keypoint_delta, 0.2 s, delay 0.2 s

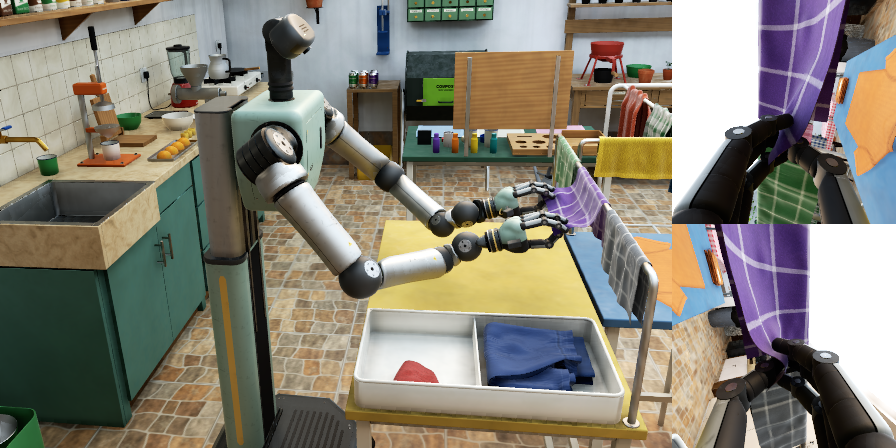R 528 615 1460, 94 -28 -18, -28 -96 5, 0, tips 0 -8 146, 23 -4 145, 0 9 149, -23 -4 144. L 567 615 1688, 94 -28 -17, 28 96 -5, 0, tips 0 3 145, 23 1 145, 0 -12 149, -23 1 145. Base. Camera 869, -1 37 93, 100 4 0

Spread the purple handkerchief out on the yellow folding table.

R479454503504520502505510502t500509495i500500500m500489496r500500500 L481455503502516500504516500t500490495i500500500m500512496r500500500 B500500500
